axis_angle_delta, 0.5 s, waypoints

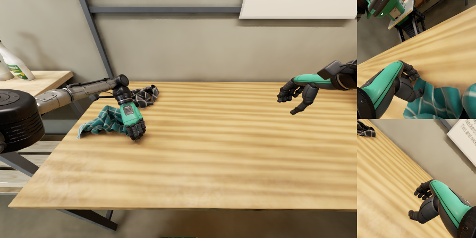R 502 -370 1017, 8 1 -100, 99 8 8, 45, tips 15 17 124, 21 77 125, 4 77 125, -13 77 122, -28 80 109. L 532 203 835, -1 0 -100, 88 48 -1, 31, tips 15 -26 124, 21 -72 126, 4 -71 125, -12 -69 121, -27 -72 109. Base. Head 0 35. Camera 150 -1 1281, 73 0 -68, 0 -100 0

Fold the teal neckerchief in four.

right position: 0.0 0.0 0.0; thumb: 0.0 0.0 0.0; index: 0.0 0.0 0.0; middle: 0.0 0.0 0.0; ring: 0.0 0.0 0.0; little: 0.0 0.0 0.0
left position: 0.8 0.5 -0.4; rotation: 0.71 -0.70 -0.05 0.5; gripper: 1.7; thumb: 0.0 -0.4 0.0; index: 0.0 0.8 -0.1; middle: 0.0 0.9 0.0; ring: 0.0 0.8 0.0; little: 0.0 0.9 0.0
base: 0.0 0.0 0.0
head: 0.3 -0.9
